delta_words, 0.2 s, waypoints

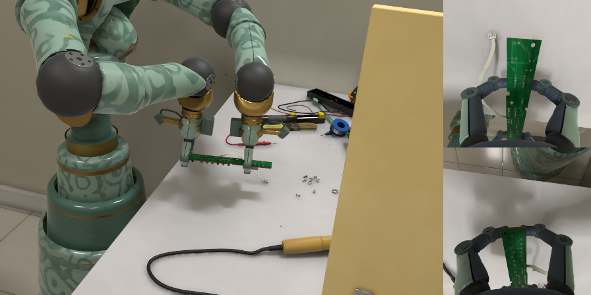R -48 481 824, -9 100 1, 13 0 99, 9, tips 0 -13 84, 0 7 84. L 66 482 808, 0 100 0, -13 0 -99, 10, tips 0 13 84, 0 -8 84. Camera 528, 2 48 88, 100 -4 0

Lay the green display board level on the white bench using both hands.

R left 4 down 27 near 10 ccw 2 close 9t500505497i500491495 L left 4 down 27 near 6 ccw 2 close 10t500494497i500510495
